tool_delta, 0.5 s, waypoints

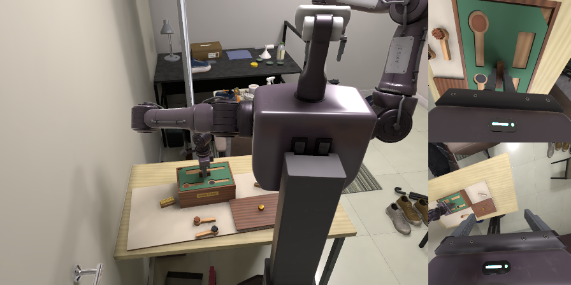R 405 421 1097, 0 100 0, 100 0 -10, 110. L -78 944 1024, 0 100 0, -16 0 99, 13. Base. Camera 1878, -2 60 80, 100 3 0

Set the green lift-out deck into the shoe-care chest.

R500500500 L500500535500500500487
